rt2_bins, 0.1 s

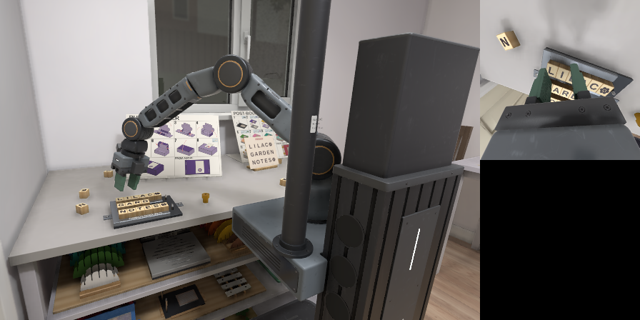R 417 459 812, 8 25 -97, 44 -88 -19, 35. Base. Camera -454 525 1119, 85 -47 -26, -48 -88 3

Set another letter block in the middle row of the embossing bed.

0 135 133 127 137 135 102 159 128 128 128
